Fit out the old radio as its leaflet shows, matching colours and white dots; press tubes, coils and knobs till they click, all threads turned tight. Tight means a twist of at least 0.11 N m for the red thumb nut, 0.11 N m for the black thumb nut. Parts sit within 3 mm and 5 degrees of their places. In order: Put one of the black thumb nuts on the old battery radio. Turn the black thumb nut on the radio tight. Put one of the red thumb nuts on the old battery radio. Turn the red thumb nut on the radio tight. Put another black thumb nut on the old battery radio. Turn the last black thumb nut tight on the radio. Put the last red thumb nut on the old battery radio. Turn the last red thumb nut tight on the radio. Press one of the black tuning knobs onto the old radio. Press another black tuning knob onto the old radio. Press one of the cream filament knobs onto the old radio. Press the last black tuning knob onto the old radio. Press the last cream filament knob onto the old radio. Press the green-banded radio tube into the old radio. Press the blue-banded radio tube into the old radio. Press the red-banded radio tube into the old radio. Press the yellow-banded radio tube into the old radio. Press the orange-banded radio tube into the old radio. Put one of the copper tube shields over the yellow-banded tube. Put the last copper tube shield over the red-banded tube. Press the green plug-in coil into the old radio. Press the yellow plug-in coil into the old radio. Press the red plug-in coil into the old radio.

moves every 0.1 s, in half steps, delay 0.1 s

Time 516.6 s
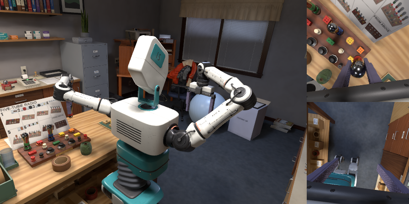C522 R572623517500600500577500436128e597570447 L351671597500600500481500598040e375605527

L427486424
L427486424
L427484424
L427486424
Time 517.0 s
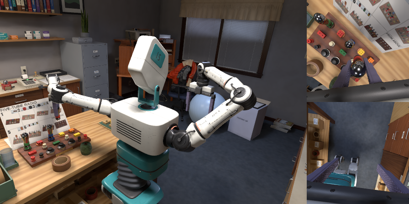C522 R572623517500600500577500436128e597570447 L335667580500600500481500598040e375605518

L427488426
L429498428
L435514432
L449538446
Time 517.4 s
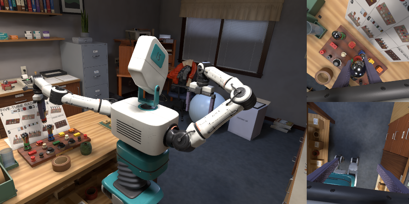C522 R572623517500600500577500436128e597570447 L319666564501600500481500598040e375605515

L462558463
L478566482
L491568493e493542493
L498568498
